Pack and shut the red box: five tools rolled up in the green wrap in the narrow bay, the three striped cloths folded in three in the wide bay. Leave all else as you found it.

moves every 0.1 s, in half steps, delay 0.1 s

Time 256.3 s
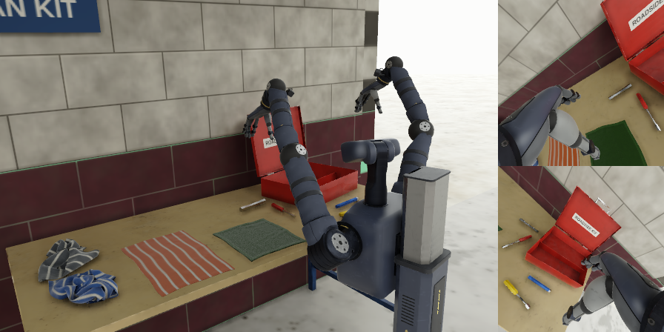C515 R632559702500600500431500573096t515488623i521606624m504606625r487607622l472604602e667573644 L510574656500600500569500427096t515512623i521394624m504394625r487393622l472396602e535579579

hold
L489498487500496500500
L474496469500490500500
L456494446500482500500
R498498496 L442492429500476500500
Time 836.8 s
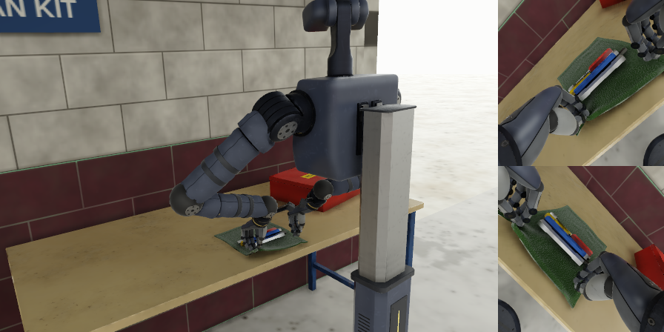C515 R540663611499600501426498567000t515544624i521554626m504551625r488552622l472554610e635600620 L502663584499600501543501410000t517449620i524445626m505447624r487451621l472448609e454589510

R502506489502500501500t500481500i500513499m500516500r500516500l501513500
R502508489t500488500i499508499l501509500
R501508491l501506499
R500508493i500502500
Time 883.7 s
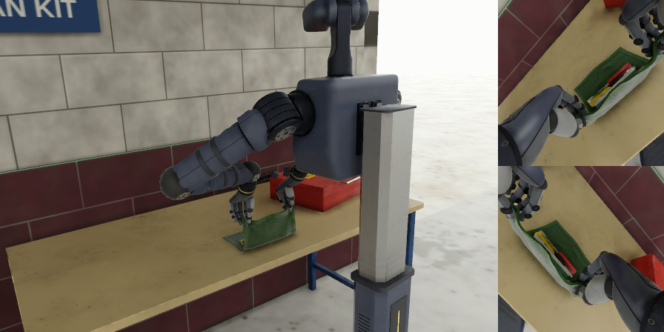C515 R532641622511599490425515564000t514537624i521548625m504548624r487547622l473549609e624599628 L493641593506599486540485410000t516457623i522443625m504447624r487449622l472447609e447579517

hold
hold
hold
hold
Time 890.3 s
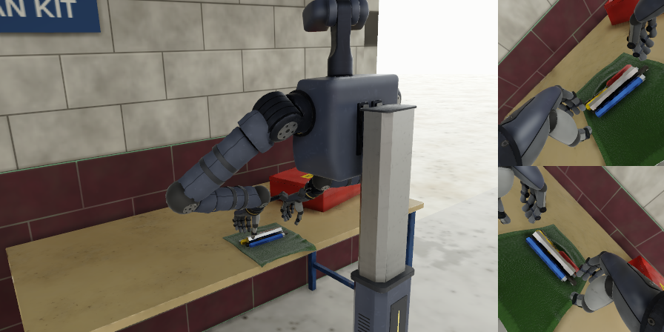C515 R534652620491599508424488564032t515523624i521570625m504571625r487572621l473573610e637600619 L494652595495599511541512409033t515477624i521430625m504429625r488429622l473427610e452586509

R459500564494500494500 L458500566492500498500e490484548
R461504565496500495500 L458504566495500497500e492484549
R461506565496500495500 L458506566495500497500e496486546
R460508563 L459510564495500497500e500490547
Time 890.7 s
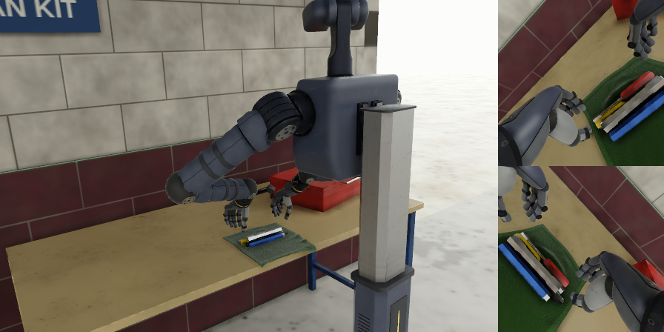C515 R526652635495600504424494565032t515523624i521570625m504571625r487572621l473573610e628599627 L485652609498600506541506409033t515477624i521430625m504429625r488429622l473427610e450583519

R463516559498500496500 L461518561e506494545
R467526552 L466528554498500499500
R474536540 L473536545
R480540530500502500500 L479538536
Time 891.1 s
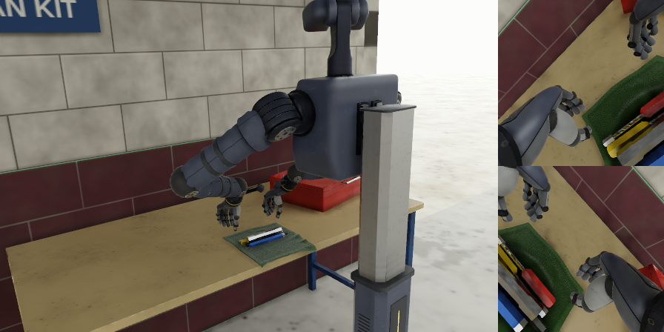C515 R518657647498600502424497565032t515523624i521570625m504571625r487572621l473573610e619597631 L477657622499600503541503409033t515477624i521430625m504429625r488429622l473427610e452582529

R488534521 L486532524
R490524513 L491522515
R496512507 L498512508
L499504502
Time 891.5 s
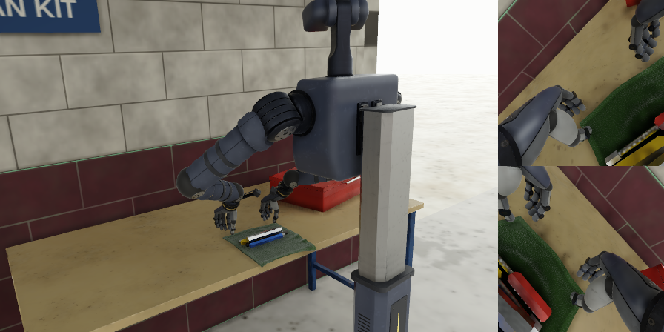C515 R515664651498600502424497565032t515523624i521570625m504571625r487572621l473573610e614599631 L474663627499600503541503409033t515477624i521430625m504429625r488429622l473427610e455584534

R501500498
hold
hold
hold
R500506500t500498500i500501500m500501500r500501500l500502500 L500506500t500501500i500499500m500499500r500499500l500499500
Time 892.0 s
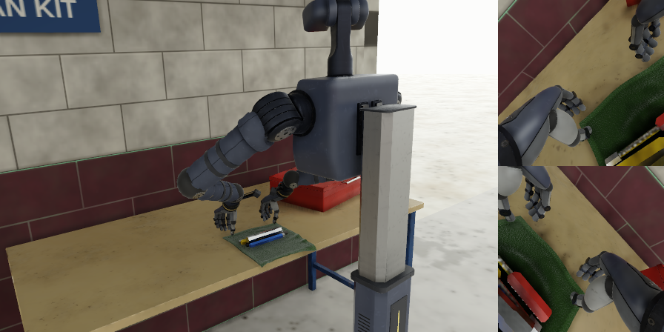C515 R515664651498600502424497565032t515523624i521570625m504571625r487572621l473573610e614599630 L474664627499600503541503409033t515477624i521430625m504429625r488429622l473427610e455584534

R499512502 L500512500
R499516502 L500516500
R500516500 L499516502
R500516500 L499514502
